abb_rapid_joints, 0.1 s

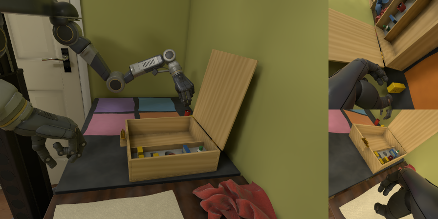R joints 84 31 -42 117 69 -115 -44, 334 -330 183, 0 0 -100, 71 70 0, 23, tips 16 28 125, 24 66 125, 7 66 125, -10 41 66, -21 39 59. L joints 16 45 -7 68 36 -86 -73, 629 227 129, 26 13 -96, -45 89 0, 28, tips 15 -26 124, 23 -69 125, 7 -68 125, -10 -40 66, -22 -39 60. Torso joints 563. Base. Camera 579 -656 469, -5 91 -40, 100 8 5
T_ROB_R: MoveAbsJ [84.4,31.5,-42.4,117.0,68.9,-115.3,-44.3], vmax, fine, tool0;
T_ROB_R: g_MoveTo 22.6;
T_ROB_R: Set_thumb [15.5,28.0,124.9];
T_ROB_R: Set_index [23.5,65.5,125.0];
T_ROB_R: Set_middle [6.6,65.7,125.0];
T_ROB_R: Set_ring [-9.5,40.5,65.9];
T_ROB_R: Set_little [-21.4,39.3,59.4];
T_ROB_L: MoveAbsJ [16.1,45.0,-6.8,68.2,35.6,-85.9,-73.1], vmax, fine, tool0;
T_ROB_L: g_MoveTo 27.7;
T_ROB_L: Set_thumb [14.8,-25.5,124.2];
T_ROB_L: Set_index [23.3,-68.6,124.9];
T_ROB_L: Set_middle [6.7,-68.0,125.2];
T_ROB_L: Set_ring [-9.9,-40.4,66.0];
T_ROB_L: Set_little [-21.5,-39.1,60.0];
Set_torso [563.4];
Set_base [0.0,0.0,0.0];

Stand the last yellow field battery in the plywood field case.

T_ROB_R: g_MoveTo 22.7;
T_ROB_R: Set_thumb [15.5,28.4,124.8];
T_ROB_R: Set_ring [-9.6,40.6,65.6];
T_ROB_R: Set_little [-21.6,39.3,59.4];
T_ROB_L: MoveAbsJ [15.7,45.5,-6.8,65.8,35.6,-84.1,-74.0], vmax, fine, tool0;
T_ROB_L: g_MoveTo 29.4;
T_ROB_L: Set_thumb [14.8,-24.7,124.3];
T_ROB_L: Set_index [23.3,-69.0,124.9];
T_ROB_L: Set_middle [6.8,-68.4,125.3];
T_ROB_L: Set_ring [-9.9,-40.5,66.1];
T_ROB_L: Set_little [-21.3,-39.1,60.2];
